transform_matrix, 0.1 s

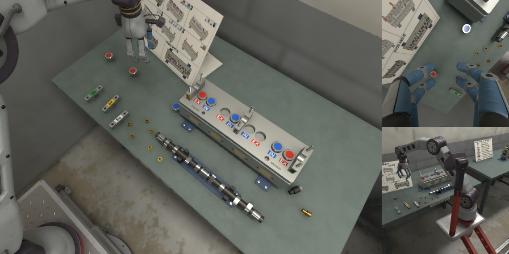R 860 226 1094, 0 0 -100, -83 -56 0, 43, tips 19 -30 147, 18 30 146, -18 30 146, -18 -29 146. Base. Camera 558 -249 1639, 32 28 -91, 65 -76 -1
matrix: 0.559 -0.829 0.004 0.860 -0.829 -0.559 -0.003 0.226 0.005 -0.001 -1.000 1.094; gripper: 0.043; thumb: 0.019 -0.030 0.147; index: 0.018 0.030 0.146; middle: -0.018 0.030 0.146; ring: -0.018 -0.029 0.146
base: 0.000 0.000 0.000

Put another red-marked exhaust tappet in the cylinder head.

matrix: 0.637 -0.771 -0.001 0.854 -0.771 -0.637 -0.004 0.285 0.002 0.003 -1.000 1.069; gripper: 0.044; thumb: 0.019 -0.029 0.146; index: 0.018 0.029 0.146; middle: -0.018 0.030 0.147
